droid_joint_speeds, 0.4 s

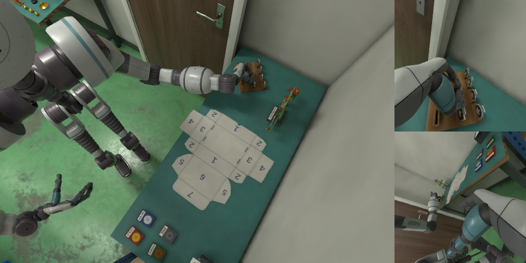R joints -6 80 -30 120 164 -46 -38, 236 -210 85, -56 83 -3, 81 53 -26, 119, tips 21 -14 152, 30 130 154, 6 130 155. L joints 12 25 39 101 -25 -82 134, 386 877 51, 47 63 -62, 84 -53 9, 0, tips 24 -43 133, 27 -72 136, 8 -54 83. Torso joints 481. Base. Camera 739 139 1183, -26 22 -94, 67 75 0

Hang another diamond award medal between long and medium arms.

[0.00, 0.00, 0.00, 0.00, 0.00, 0.00, 0.00, 0.00, 0.000, 0.000, 0.000, 0.000, 0.000, 0.000, 0.000, 0.000, 0.000, -0.01, 0.09, 0.04, 0.11, 0.13, -0.03, -0.15, 1.00, 0.000, 0.000, 0.000, 0.000, 0.000, 0.000, 0.000, -0.003, -0.006, 0.000, 0.000, 0.000, 0.000]
